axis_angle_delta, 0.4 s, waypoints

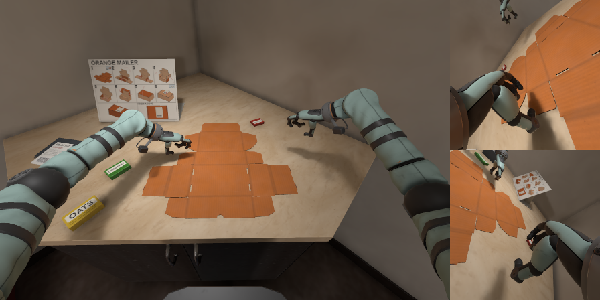R 622 -271 135, 14 13 -98, 60 78 18, 30, tips 12 10 91, 13 68 91, 6 36 63. L 607 180 43, 5 -13 -99, -36 92 -14, 30, tips 12 -10 91, 13 -68 91, 5 -37 63. Base. Head 0 41. Camera 108 -1 541, 71 0 -70, 0 -100 0

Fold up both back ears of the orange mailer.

right position: -0.7 11.5 -8.5; rotation: -0.09 0.16 0.98 17.4; gripper: 3.0; thumb: 0.0 0.0 0.0; index: 0.0 0.0 0.0; middle: 0.0 0.0 0.0
left position: 0.0 0.1 0.0; rotation: -0.92 0.39 0.04 0.1; gripper: 3.1; thumb: 0.0 0.0 0.0; index: 0.0 0.0 0.0; middle: 0.0 0.0 0.0
base: 0.0 0.0 0.0
